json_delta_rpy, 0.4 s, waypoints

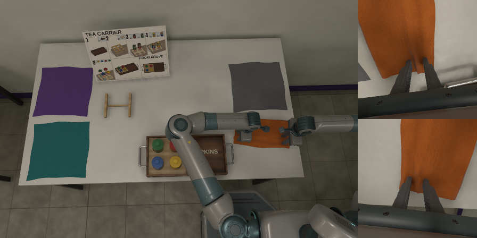R 490 -128 16, 0 0 -100, 100 -9 0, 28. L 511 107 14, 0 0 -100, -100 9 0, 28. Base. Camera 141 436 1417, 32 0 -95, -1 -100 0

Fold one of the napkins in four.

{"right": {"position": {"x": -8.0, "y": 0.1, "z": -2.0}, "rotation": {"roll": 0.1, "pitch": 0.2, "yaw": 0.0}, "grip": 0.32}, "left": {"position": {"x": -8.0, "y": 0.1, "z": 0.0}, "grip": 0.32}, "base": {"forward": -0.4, "left": -0.6, "turn_left": 0.0}}
